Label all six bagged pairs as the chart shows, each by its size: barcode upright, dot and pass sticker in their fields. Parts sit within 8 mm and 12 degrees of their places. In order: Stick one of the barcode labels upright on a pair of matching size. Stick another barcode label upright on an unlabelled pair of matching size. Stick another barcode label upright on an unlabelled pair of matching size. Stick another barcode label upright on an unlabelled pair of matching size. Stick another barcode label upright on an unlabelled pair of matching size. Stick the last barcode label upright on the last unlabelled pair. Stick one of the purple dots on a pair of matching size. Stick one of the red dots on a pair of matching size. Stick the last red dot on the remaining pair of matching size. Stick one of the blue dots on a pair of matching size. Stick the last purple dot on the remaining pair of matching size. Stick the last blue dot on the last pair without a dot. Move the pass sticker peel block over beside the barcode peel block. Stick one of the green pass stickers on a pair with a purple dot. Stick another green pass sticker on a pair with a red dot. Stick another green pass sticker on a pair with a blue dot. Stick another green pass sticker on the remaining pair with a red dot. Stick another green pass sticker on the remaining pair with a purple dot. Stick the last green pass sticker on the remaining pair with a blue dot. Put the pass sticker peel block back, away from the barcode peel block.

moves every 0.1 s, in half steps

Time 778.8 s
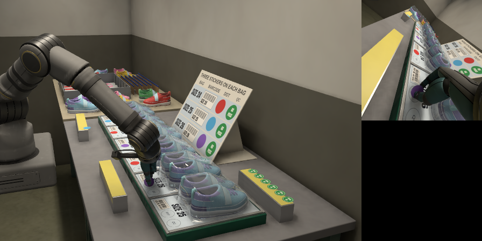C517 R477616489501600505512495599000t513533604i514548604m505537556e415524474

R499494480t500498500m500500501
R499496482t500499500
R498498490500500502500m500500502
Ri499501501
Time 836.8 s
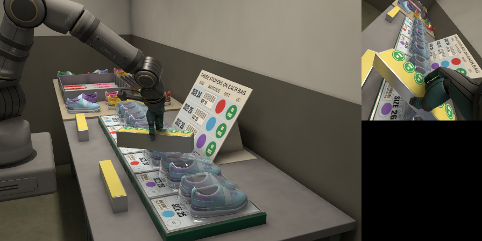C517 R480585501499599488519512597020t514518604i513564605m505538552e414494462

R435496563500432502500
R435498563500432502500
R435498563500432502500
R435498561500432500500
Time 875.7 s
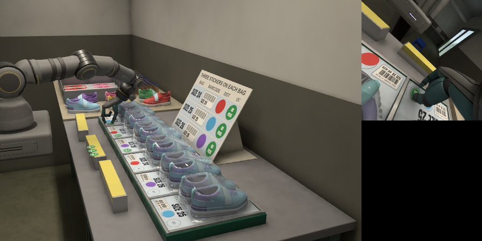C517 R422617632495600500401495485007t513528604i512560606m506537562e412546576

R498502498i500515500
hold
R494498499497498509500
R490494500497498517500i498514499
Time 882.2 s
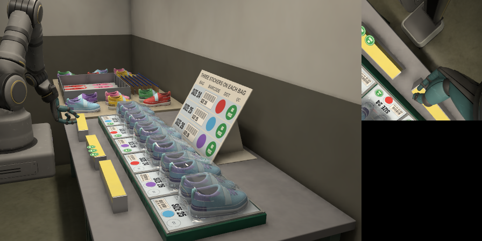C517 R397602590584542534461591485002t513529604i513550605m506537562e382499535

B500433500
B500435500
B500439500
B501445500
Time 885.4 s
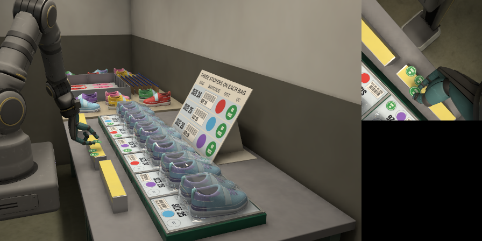C517 R427605544577556530448583479002t513529604i513551605m506537562e408499488

R613482425486498537500
R623490419486500539500
R625498419486498539500
R621506422484498539500
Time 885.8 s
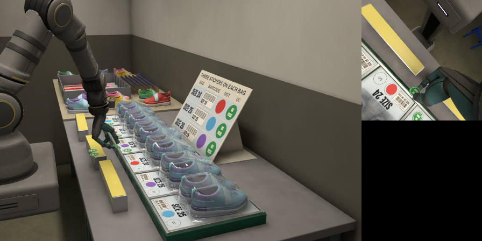C517 R447604530561575525430566472002t513529604i513551605m506537562e421497475

R612512427484498539500
R597518436485498535500
R581522448489498530500
R557526462490498524500
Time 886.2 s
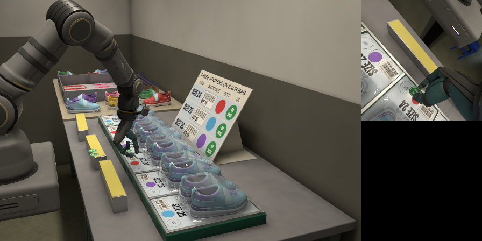C517 R463608519543588519419547466002t513529604i513551605m506537562e435504468

R537526476491500518500
R520518487
R509510494
R502502498500500500500
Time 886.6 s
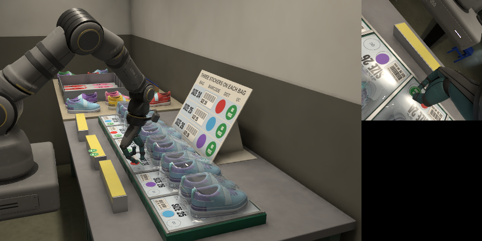C517 R467611517538591515416541465002t513529604i513551605m506537562e440509468

hold
hold
hold
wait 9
R500510500494500515500
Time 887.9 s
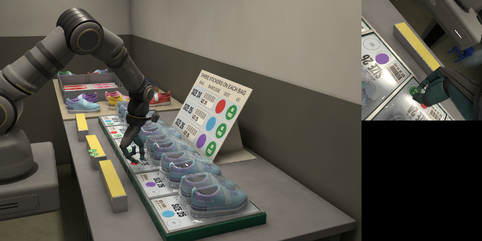C517 R466611517538591516416541465002t513529604i513551605m506537562e440509468

R500520502489498530500
R502524502484498539500
R502518502482500541500
R504512499484500537500
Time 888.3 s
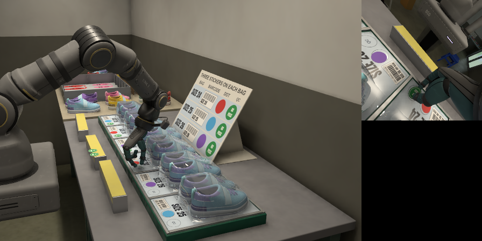C517 R466615517516599507409517462002t513529604i513551605m506537562e446519471

R502508500485500535500
R502506500490500526500
R500506500493500517500
R500504498494500513500
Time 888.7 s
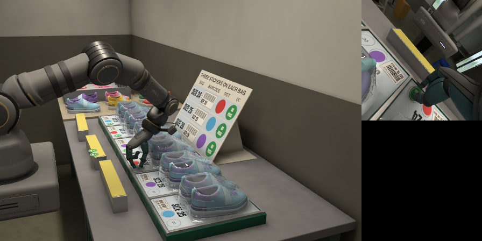C517 R466616517501600500408501461003t513529604i513551605m506537562e450529475

R500506498494500513500
hold
R500506498t499501500
Ri500499500
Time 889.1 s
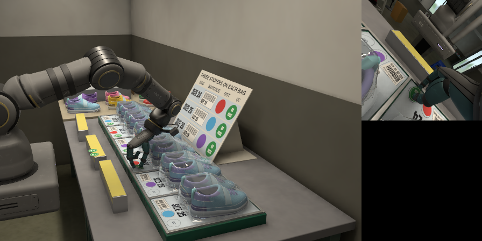C517 R466616517496600498408496461003t513528604i513551605m506537562e450532476

hold
Ri500498500
Ri499507500
Ri499508499
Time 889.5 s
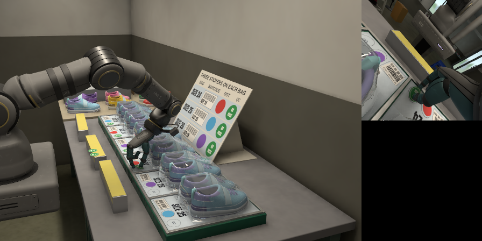C517 R466616517496600498408496461005t512528604i513555606m506537562e450532476

Ri499508499
Rt501500500i499510499
R500502498t501499500i498513500
Ri498516500
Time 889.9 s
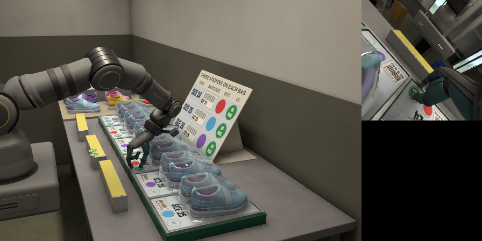C517 R466617517496600498408495461006t513530604i512560604m506537562e451532476

Rt501499500i498514501
Rt502499500i499511501
Ri499508502
Ri500506502
Rt499499501i500504502
Ri500506502
Ri499508501
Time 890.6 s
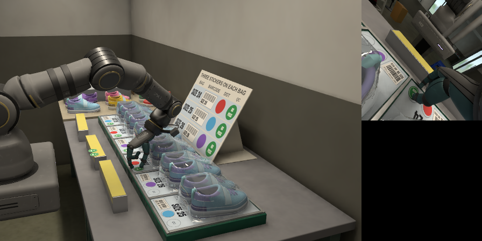C517 R466617517495600498408495461007t514528605i513558605m506537562e451533476

Rt499500500i499512501
R497504496500500502500i498515500
R497500492497500509500t498500499i497518500
R494496489492500515500
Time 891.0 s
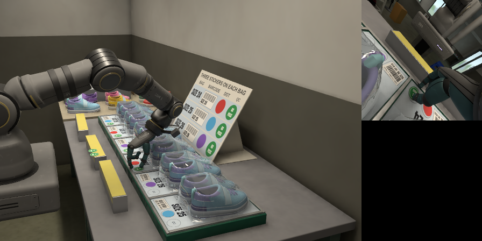C517 R465617517492600497408492461012t512528604i511568606m506537562e451533476

R492500489494500513500i498518500
R495504495497500509500i501497500
Rt501500500i505490500
R498502498500500500500i505490500
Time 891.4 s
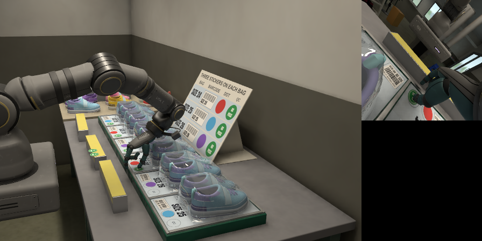C517 R464617516487599495409486461012t512528604i513568606m506537562e451536477

R498490498501500494500t502500501i504493500
R497480496502500489500t503500501
R499478496505500491500t502500501
R500486498t500501500i501499500
